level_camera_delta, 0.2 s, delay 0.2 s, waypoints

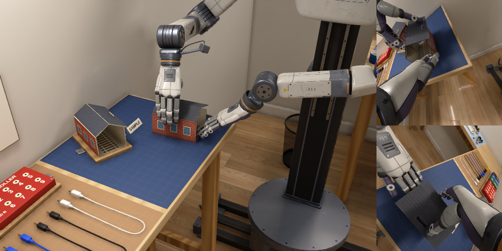R -44 602 1024, 1 98 21, -7 21 -97, 96, tips 15 -12 123, 21 98 126, 4 107 125, -12 107 122, -28 102 103. L 129 686 979, 6 100 -2, 97 -7 -24, 29, tips 56 -104 74, 27 -143 96, 4 -154 102, -18 -145 98, -40 -123 85. Base. Camera 1533, 0 55 84, 100 1 0

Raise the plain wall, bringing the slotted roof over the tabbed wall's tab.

R500501498496498500500t500500500i500499500m500500499r500501500l500502499 L501503499499501497497t501501501i500500500m500506506r501501501l500500501 B500500500
